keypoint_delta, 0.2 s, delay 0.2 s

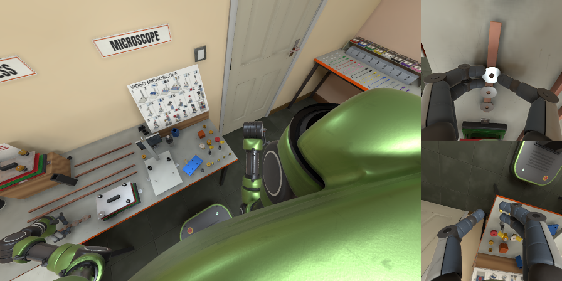R 219 692 392, 0 100 0, -63 0 -78, 26, tips 0 -22 145, 12 21 147, -12 21 146. L -754 871 0, 0 100 0, -49 0 87, 17, tips 0 17 129, 12 -18 130, -12 -17 130. Base. Camera 879, 0 85 52, 100 0 0

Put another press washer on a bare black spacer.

R500500500500500500500500500t500500500i500501499m500500500 L500493500503500496498500504t500498499i500503499m500502499 B500500500
